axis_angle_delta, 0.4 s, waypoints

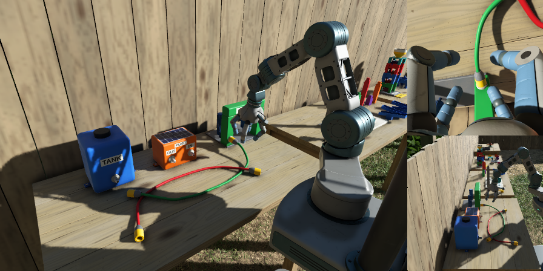R 524 -224 120, 21 -8 -97, 91 39 16, 70, tips 0 -45 157, 45 0 158, 0 44 157, -45 0 157. Base. Camera -45 639 630, 62 -64 -45, -71 -70 1

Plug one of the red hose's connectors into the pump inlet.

position: -2.9 2.3 1.3; rotation: 0.01 0.03 -1.00 33.9; gripper: 7.0; thumb: 0.0 0.0 0.0; index: 0.0 0.0 0.0; middle: 0.0 0.0 0.0; ring: 0.0 0.0 0.0
base: 0.0 0.0 0.0
